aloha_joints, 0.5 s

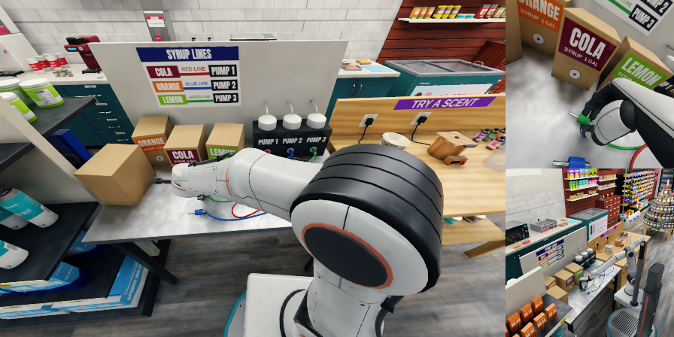R joints -54 7 119 -61 42 85, 459 400 23, 2 13 -99, 100 -7 1, 19, tips 21 46 177, 34 86 179, 9 88 178, -14 57 94, -30 55 85. Torso joints 403. Base. Camera 22 162 622, 71 4 -70, 6 -100 0
[-0.935, 0.128, 2.076, -1.057, 0.740, 1.490, 0.14, 0.021, 0.046, 0.177, 0.034, 0.086, 0.179, 0.009, 0.088, 0.178, -0.014, 0.057, 0.094, -0.030, 0.055, 0.085, 0.403, 0.000, 0.000, 0.000]

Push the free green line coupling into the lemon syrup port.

[-0.933, 0.127, 2.076, -1.041, 0.740, 1.479, 0.13, 0.021, 0.045, 0.177, 0.034, 0.086, 0.178, 0.009, 0.082, 0.178, -0.014, 0.057, 0.093, -0.030, 0.056, 0.084, 0.403, 0.000, 0.000, 0.000]
